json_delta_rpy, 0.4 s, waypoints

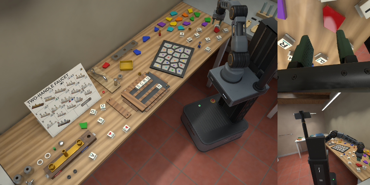R -144 -525 88, 1 -1 -100, -77 64 -1, 45. Base. Camera 1080 772 1419, -20 -54 -82, -93 37 -1

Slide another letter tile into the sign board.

{"arm": {"position": {"x": -50.4, "y": -28.9, "z": -16.2}, "rotation": {"roll": -0.2, "pitch": 0.3, "yaw": 1.5}}, "base": {"forward": -0.1, "left": 0.0, "turn_left": 0.0}}
